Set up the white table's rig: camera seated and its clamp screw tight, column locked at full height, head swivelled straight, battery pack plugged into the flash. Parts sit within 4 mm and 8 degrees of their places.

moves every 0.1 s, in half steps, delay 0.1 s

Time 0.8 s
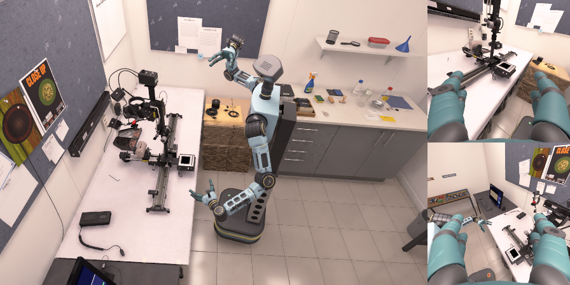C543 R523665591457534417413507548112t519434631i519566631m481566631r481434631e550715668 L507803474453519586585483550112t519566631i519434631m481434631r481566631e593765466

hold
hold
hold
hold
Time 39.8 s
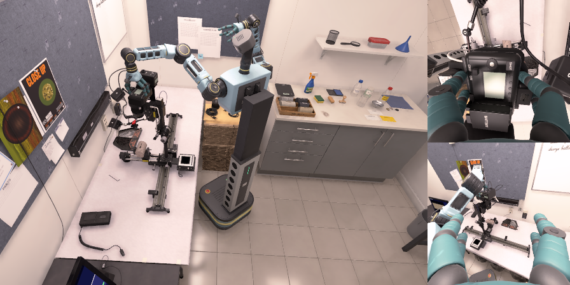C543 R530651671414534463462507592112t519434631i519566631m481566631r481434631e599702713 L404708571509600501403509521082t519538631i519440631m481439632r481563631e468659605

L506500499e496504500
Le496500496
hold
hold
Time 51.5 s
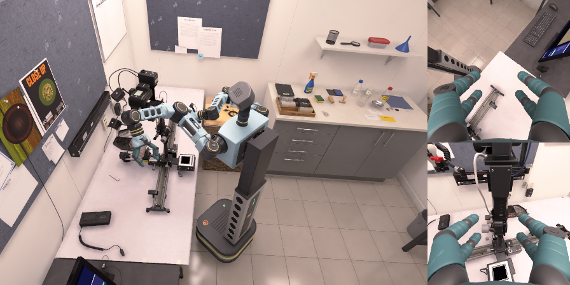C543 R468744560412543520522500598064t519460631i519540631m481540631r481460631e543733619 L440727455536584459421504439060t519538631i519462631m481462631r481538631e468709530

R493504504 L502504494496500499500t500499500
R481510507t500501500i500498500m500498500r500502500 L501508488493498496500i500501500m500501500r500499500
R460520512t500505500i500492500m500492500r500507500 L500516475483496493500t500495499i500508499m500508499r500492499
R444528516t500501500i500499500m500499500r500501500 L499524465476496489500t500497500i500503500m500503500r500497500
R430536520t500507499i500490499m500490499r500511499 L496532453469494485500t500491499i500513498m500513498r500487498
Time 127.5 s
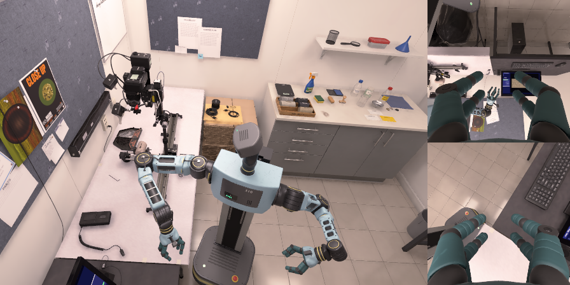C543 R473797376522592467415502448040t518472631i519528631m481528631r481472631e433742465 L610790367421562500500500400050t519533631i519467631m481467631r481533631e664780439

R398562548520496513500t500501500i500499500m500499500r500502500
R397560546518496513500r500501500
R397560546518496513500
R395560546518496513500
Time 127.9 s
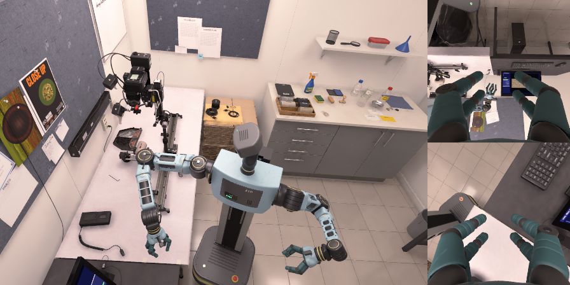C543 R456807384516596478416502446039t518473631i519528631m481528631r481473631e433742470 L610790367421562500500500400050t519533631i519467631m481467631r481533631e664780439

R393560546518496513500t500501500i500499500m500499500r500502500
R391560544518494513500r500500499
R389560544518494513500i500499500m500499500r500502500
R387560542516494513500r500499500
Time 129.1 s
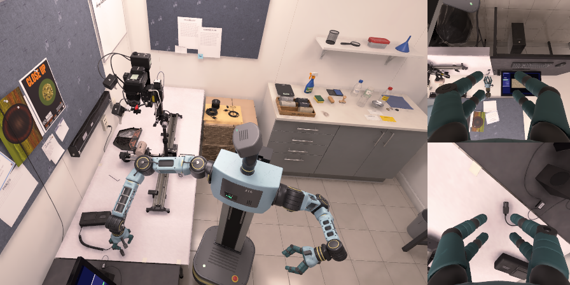C543 R402837403497600506421501438037t518473631i519527631m481527631r481473631e433748462 L610790367421562500500500400050t519533631i519467631m481467631r481533631e664780439

R462548509
R482538503502498504500
R494528500
hold
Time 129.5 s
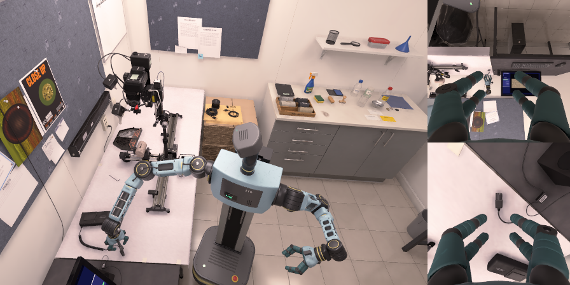C543 R397844404494599508422501437037t518473631i519527631m481527631r481474631e433751457 L610790367421562500500500400050t519533631i519467631m481467631r481533631e664780439

hold
hold
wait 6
R504498500
hold
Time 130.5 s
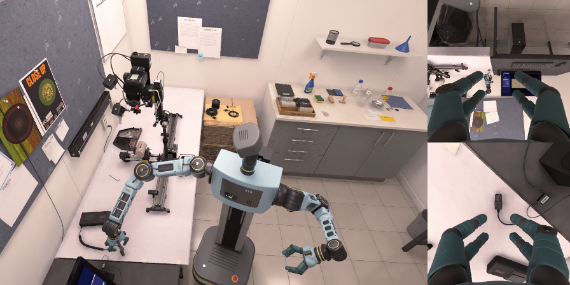C543 R397845404494599508422500437037t518473631i519527631m481527631r481474631e433752457 L610790367421562500500500400050t519533631i519467631m481467631r481533631e664780439

R504498500
hold
hold
R502508502
R502518502
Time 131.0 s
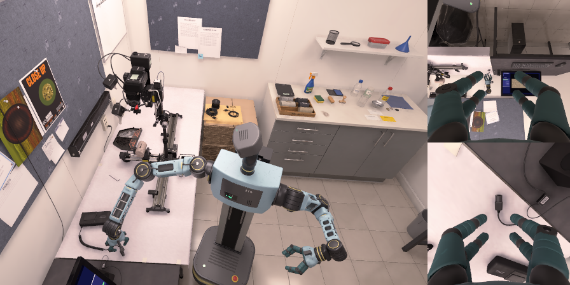C543 R397845404494599508422500437037t518473631i519527631m481527631r481474631e433752457 L610790367421562500500500400050t519533631i519467631m481467631r481533631e664780439

R502534502500502502500
R502548502
R500552504
R502550502
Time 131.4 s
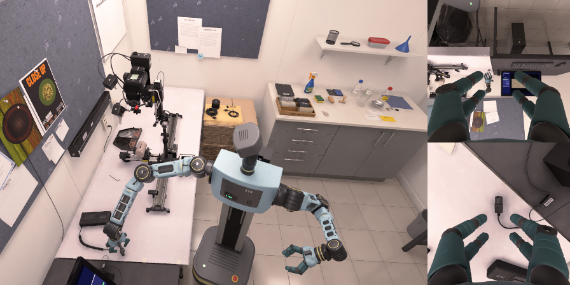C543 R398851404493599508422500438037t518473631i519527631m481527631r481474631e434755454 L610790367421562500500500400050t519533631i519467631m481467631r481533631e664780439

R500542502
R502534502
R502524500
R502516502
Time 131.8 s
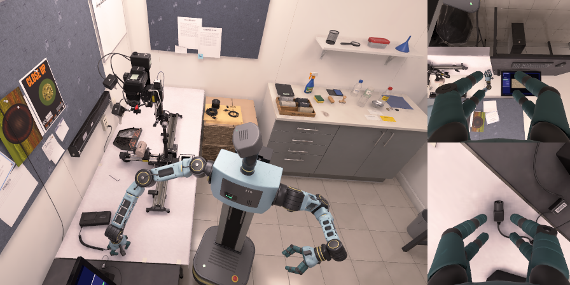C543 R397858404493599508422500438037t518473631i519527631m481527631r481474631e436759451 L610790367421562500500500400050t519533631i519467631m481467631r481533631e664780439

hold
R500504502
hold
Rt500506500i500494500m500494500r500506500
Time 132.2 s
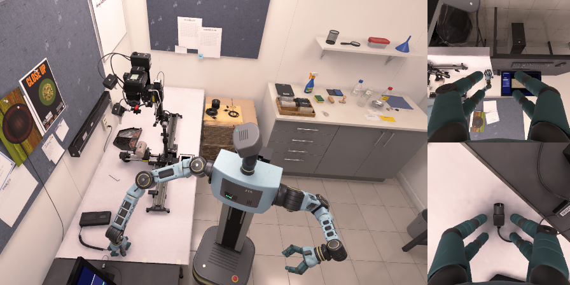C543 R398860404493599508422500438037t518473631i519527631m481527631r481474631e436759450 L610790367421562500500500400050t519533631i519467631m481467631r481533631e664780439

Rt500512500i500488500m500488500r500512500
Rt500512500i500488500r500512500
Rt500511500i500489500m500489500r500511500
Rt500515494i500478490m500478490r500522490
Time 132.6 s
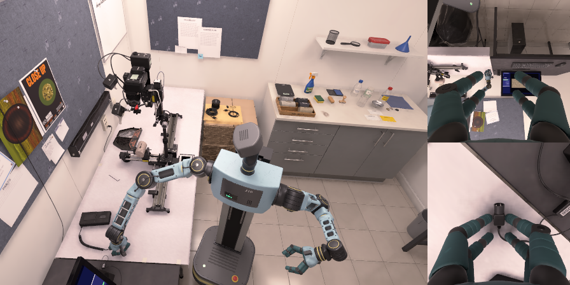C543 R398860404493599508422500438016t518484631i519516631m481516631r481485631e436759450 L610790367421562500500500400050t519533631i519467631m481467631r481533631e664780439

Rt500528484i500460473m500461474r500539473
Rt500534476i500453459m500458462r500542461
Rt500531479i500456463m500466470r500534470
Rt500532479i500455462m500465470r500535469
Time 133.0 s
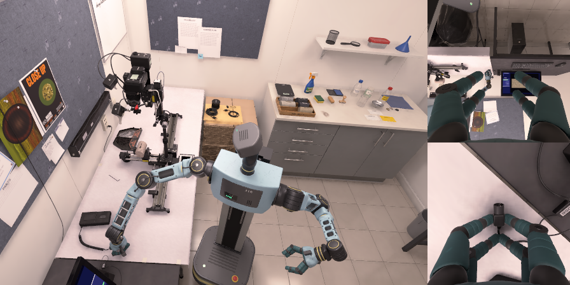C543 R397860404493599508422500438010t518487630i519514631m481505627r481496627e436759450 L610790367421562500500500400050t519533631i519467631m481467631r481533631e664780439

Rt500527484i500459470m500470477r500530477
Rt500522488i500465478m500476484r500524484
Rt500517492i500473485m500483491r500517490
Rt500516493i500474486m500484492r500516491
Rt500517493i500473486
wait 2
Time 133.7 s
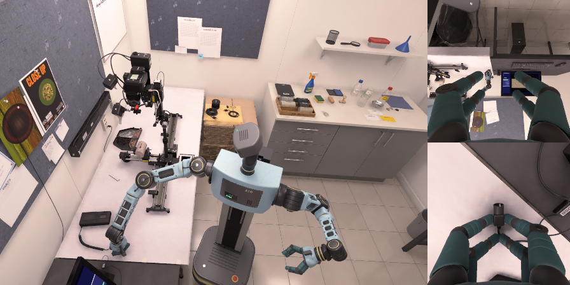C543 R397860404493599508422500438012t518486630i519514631m481506628r481495627e436759450 L610790367421562500500500400050t519533631i519467631m481467631r481533631e664780439

R502496502e498492494 L502496502
R502488502t500517493i500475487m500484491r500516491e500484496 L502488502e500488500
R500474500e500472496 L500474502e500476500
R500458502e500460498 L500460502e500460500
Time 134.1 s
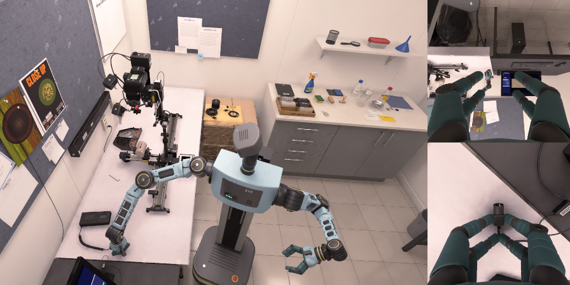C543 R398859404493599508422500438012t518486630i519514631m481506628r481495627e436757450 L610789367421562500500500400050t519533631i519467631m481467631r481533631e664778439

R502442502t500516493m500485492r500515492e498448502 L502446502e500450498
R502430502e496438506 L502432502e502444496
R502430502e498438506 L502432502e502444496
R500436500i500476488m500486492e498440502 L502436502e502444498
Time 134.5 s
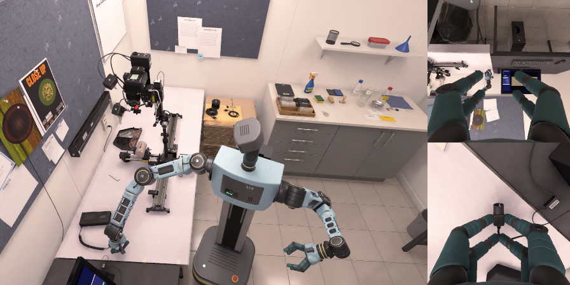C543 R397850404493599508422500438012t518486630i519514631m481506628r481495628e435748451 L610779367421562500500500400050t519533631i519467631m481467631r481533631e664770438

R502442500e500444500 L502444502e502446500
R502448500e500448498 L502448502e500448500
R502448502e500448500 L502448502e500448500
R502450502e502450498 L502450502e500448500
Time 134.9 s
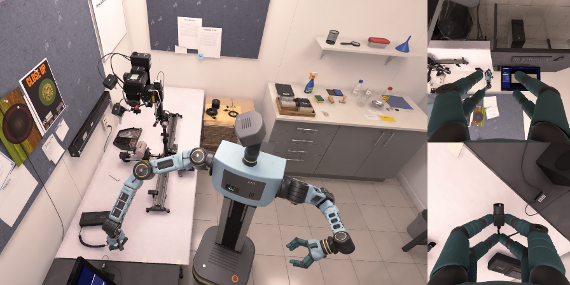C543 R397840404493599508422500438012t518486630i519514631m481506628r481495628e435739451 L610770367421562500500500400050t519533631i519467631m481467631r481533631e664761438

R502448502e500450498 L502450502e500448500
R502448502e500450498 L502450502e500448500
R502446502e500448500 L502448502e500448500
R502446502e500448500 L502448502e500448500
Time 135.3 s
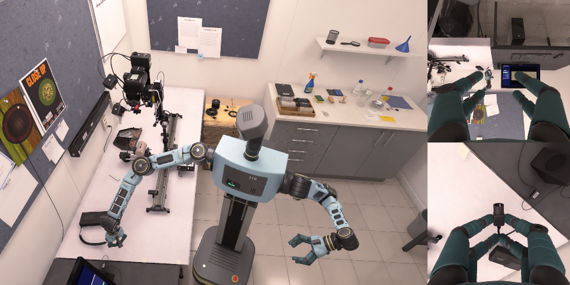C543 R397832404493599508422500438012t518486630i519514631m481506628r481495628e435730451 L610761367421562500500500400050t519533631i519467631m481467631r481533631e664752438

R502446502e500448500 L502448502e500448500
R502448502e500450498 L502448502e500448500
R502452502e502452496 L502454502e498448502
R502464502e504460492 L502464502e496452504
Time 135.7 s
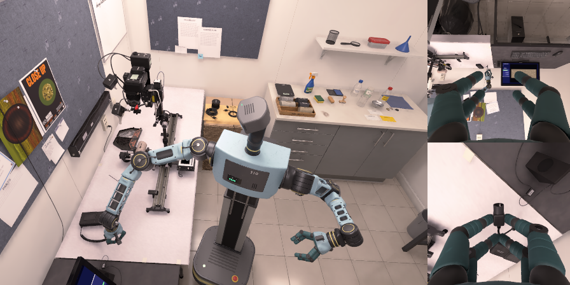C543 R397823404493599508422500438012t518486630i519514631m481506628r481495628e435721451 L610753367421562500500500400050t519533631i519467631m481467631r481533631e664743438

hold
R500490500
hold
hold
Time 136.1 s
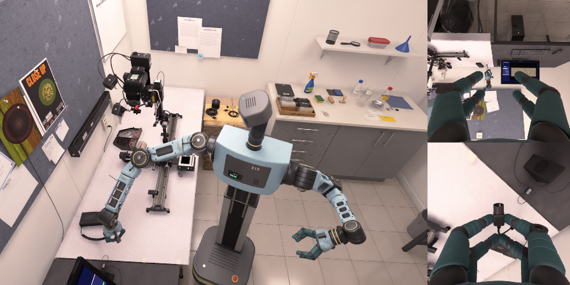C543 R397820404493599508422500438012t518486630i519514631m481506628r481495628e436719449 L610750367421562500500500400050t519533631i519467631m481467631r481533631e664740439

hold
hold
R502492504496506500500
R502488506494510498500
R500482510488518498500
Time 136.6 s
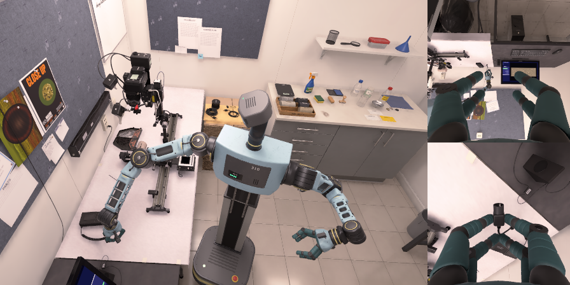C543 R397820404493599508421499439012t518486630i519514631m481506628r481495628e435718451 L610749367421562500500500400050t519533631i519467631m481467631r481533631e664740439

R498474512482526497500
R498464514476536497500
R501452516472544495500
R503442516468550493500
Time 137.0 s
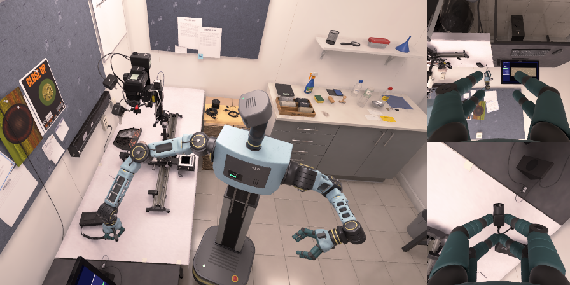C543 R397815406495600498412495453012t518486630i519514631m481506628r481495628e434713459 L610749367421562500500500400050t519533631i519467631m481467631r481533631e664740439

R503432516466552491500t500519491i500472484m500482489r500519488
R504426514466552489500t500517493i500474487m500484491r500517491
R506420512468552489500t500520490i500469482m500480487r500521487
R506414508468552487500t500523488i500465478m500476484r500525483
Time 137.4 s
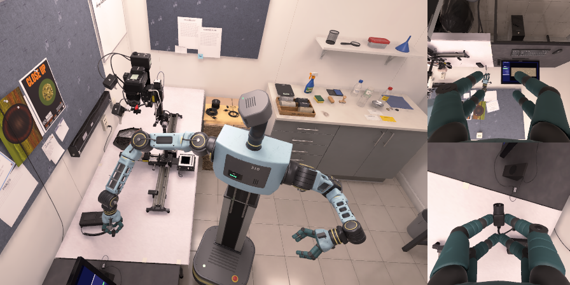C543 R397804408497598480402493482012t518486630i519514631m481506628r481495628e434706473 L610749367421562500500500400050t519533631i519467631m481467631r481533631e664740439

R508408506467552485500t500526486i500462474m500472480r500528479
R508402504467550483500t500528483i500459469m500469475r500531475
R510398502469548483500t500531480i500456464m500466471r500534470
R510394500469548481500t500530481i500456465r500534471
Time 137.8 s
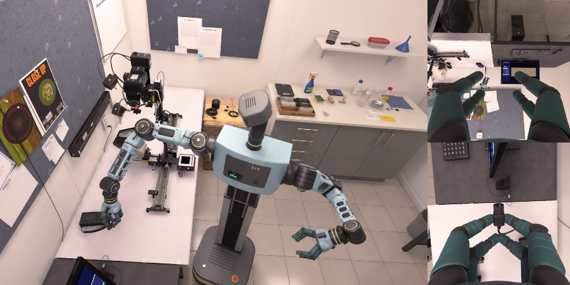C543 R398789408496593464401500512011t518487630i519514631m481505627r481496627e437698485 L610749367421562500500500400050t519533631i519467631m481467631r481533631e664740439

R510392500471546481500i500455464r500534470e532470565
R510388498471546479500t501530481i500455463m500466470
R512384496471544477500
R512382494471544475500
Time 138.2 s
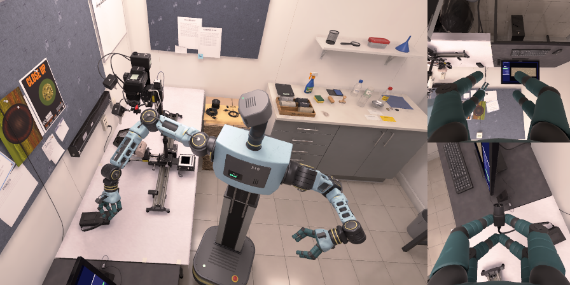C543 R399771408494586450408515537011t519487630i519514631m481505627r481496627e443693495 L610749367421562500500500400050t519533631i519467631m481467631r481533631e664740439

R512378492469544475500
R512374492469544475500
R510372492471542473500
R510370492471540473500e531490535
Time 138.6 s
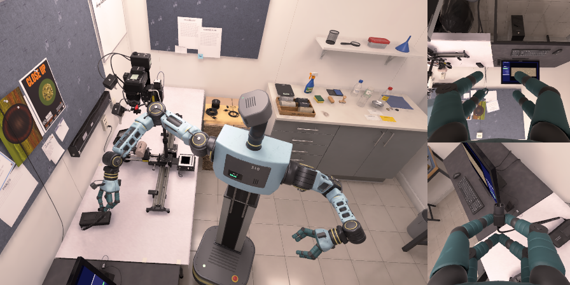C543 R401750406491578438424535555011t519487630i519514631m481505627r481496627e449689502 L610749367421562500500500400050t519533631i519467631m481467631r481533631e664740439

R510368490471540471500e527494529
R508366490469540469500
R508366490469540469500
R506364492469540467500
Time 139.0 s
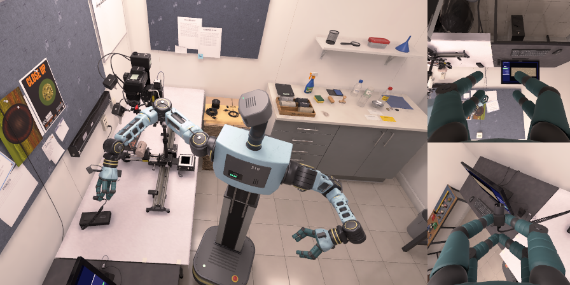C543 R402728404487568428446556563011t519487630i519514631m481505627r481496627e453687507 L610749367421562500500500400050t519533631i519467631m481467631r481533631e664739439

R506364492469538467500
R504362492469538465500
R502362492469538463500
R502362492467538463500
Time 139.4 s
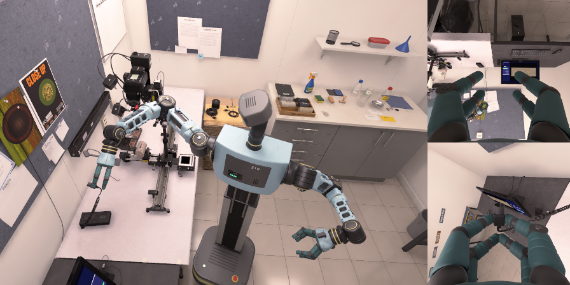C543 R402706403482558421473575561011t519487630i519514631m481505627r481496627e455684508 L610749367421562500500500400050t519533631i519467631m481467631r481533631e664739439

R500364492467536461500
R498364494465536461500
R496366496465536459500e500478490
R492366498465536459500e500474488
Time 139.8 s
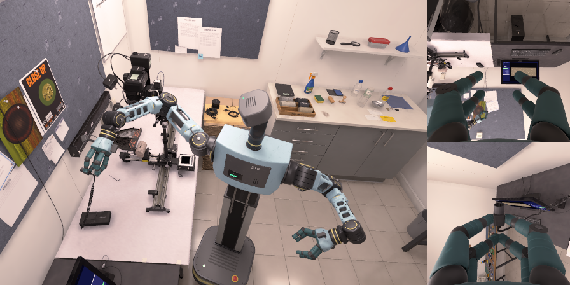C543 R402683402476547415503588548011t519487630i519514631m481505627r481496627e456680508 L610749367421562500500500400050t519533631i519467631m481467631r481533631e664740439

R492366498463534459500e500470486
R488368500463534457500
R486370502461532457500
R484374505460532455500
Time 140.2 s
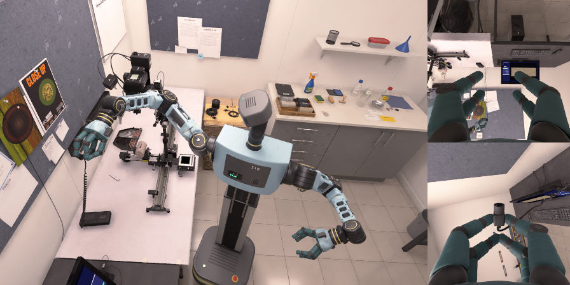C543 R399661401469537412533591526011t519487630i519514631m481505627r481496627e456674505 L610749367421562500500500400050t519533631i519467631m481467631r481533631e664740439

R482376507460532455500
R478378509460530455500t499530481i501455462
R476380513460528455500
R474388515460528455500
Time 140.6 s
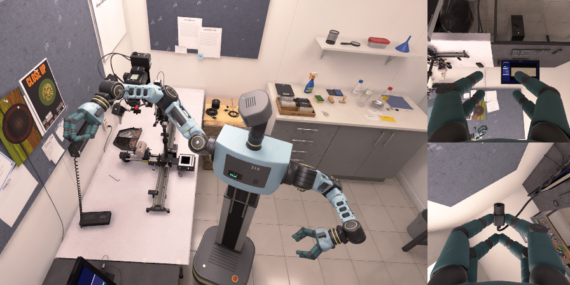C543 R395640403461527412558581499011t519487630i519514631m481505627r481496627e458665501 L610749367421562500500500400050t519533631i519467631m481467631r481533631e664740439

R472396515460526455500
R474412515467522461500
R478426513471518467500
R482446511479512477500
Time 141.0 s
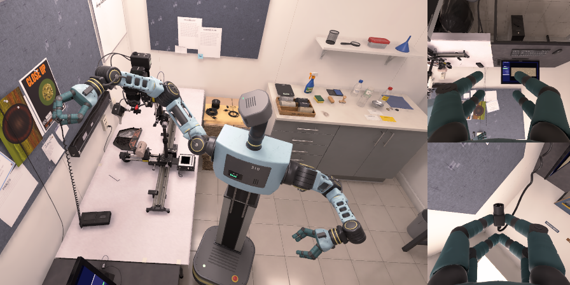C543 R391623405455519413575562475011t518487630i519514631m481505627r481496627e460657495 L610749367421562500500500400050t519533631i519467631m481467631r481533631e664740439

R488462508485508482500
R494478506
R498490504496504496500
R500496502498502500500
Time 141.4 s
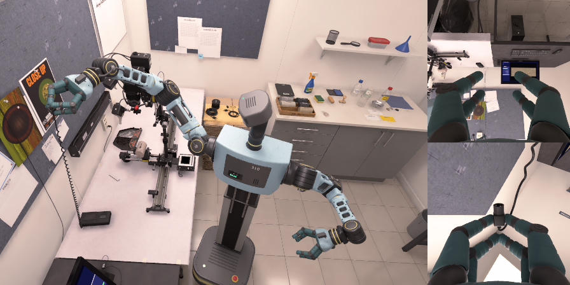C543 R388617406452517414579552467011t518487630i519514631m481505627r481496627e460655493 L610749367421562500500500400050t519533631i519467631m481467631r481533631e664740439

hold
hold
hold
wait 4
B498499499
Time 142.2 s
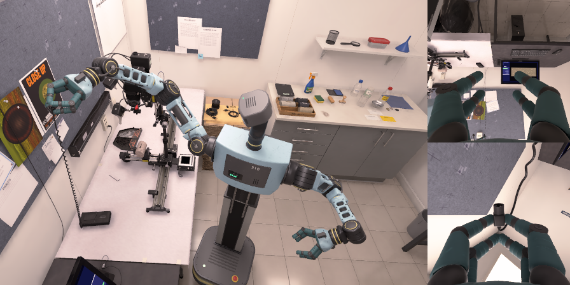C543 R388617406452516414579551466011t518487630i519514631m481505627r481496627e460655493 L610749367421562500500500400050t519533631i519467631m481467631r481533631e664740439

B491497498
B481495496
B470492493
B460489490
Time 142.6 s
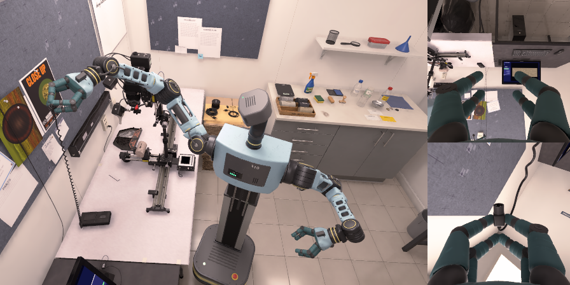C543 R388618413451517415578552465011t518487630i519514631m481505627r481496627e462655502 L610750372421562501499500400050t519533631i519467631m481467631r481533631e664740446

B451486489
B445484488
R500500504 B441483486
B439483485
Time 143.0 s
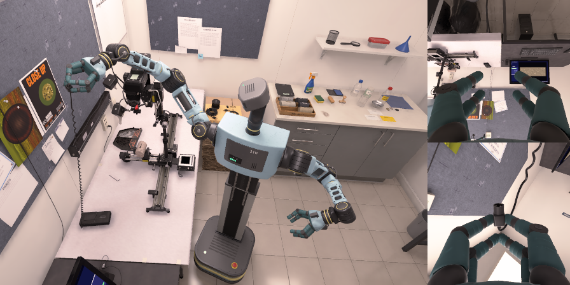C543 R389617446448516416577551462011t518487630i519514631m481505627r481496627e465655528 L609749396421562504495500400050t519533631i519467631m481467631r481533631e665740465

B439483486
B440483487
B444484487
B449486488
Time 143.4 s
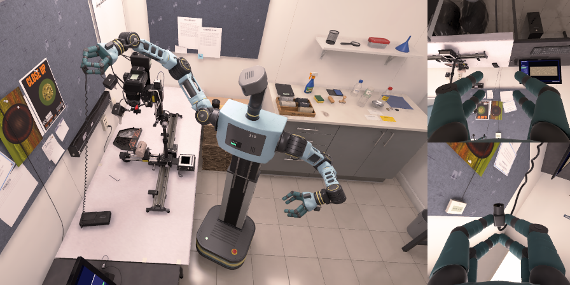C543 R390617479444516419575551459011t518487630i519514631m481505627r481496627e470655558 L608749420422562507491500400050t519533631i519467631m481467631r481533631e668740486

B457488490
B466490492
B477493494
B487496497
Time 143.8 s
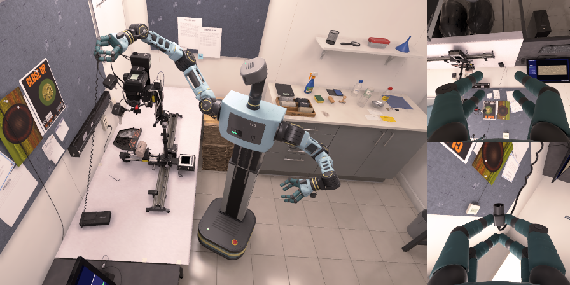C543 R393617500442516420574551457011t518487630i519514631m481505627r481496627e474655576 L609749436422562509489499401050t519533631i519467631m481467631r481533631e670740499

B494497499
B491494498
B481489495
B470482492
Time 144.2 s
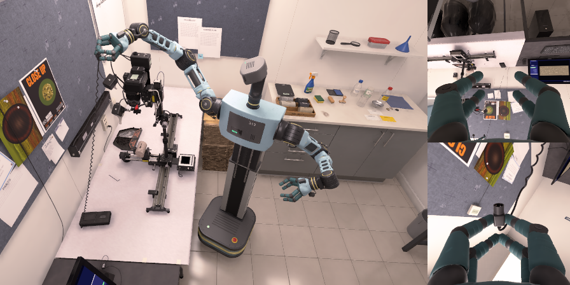C543 R392618501442517421574552457011t518487630i519514631m481505627r481496627e474655582 L608750437422562510488501401050t519533631i519467631m481467631r481533631e669740504

B460476489
Rt501530482i500454461r500535469 B452471487
B447469486
B444467486
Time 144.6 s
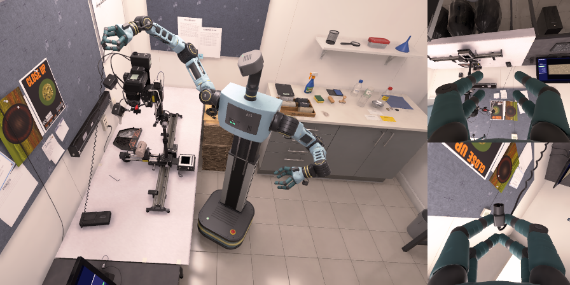C543 R390617535439516423572551454011t519487630i519514631m481505627r481496627e475655608 L603749461422562512484499401050t519533631i519467631m481467631r481533631e667740523

B443466486
B443466486
B446468486
Rt499530482i500455462m500466471r500534470 B451470487
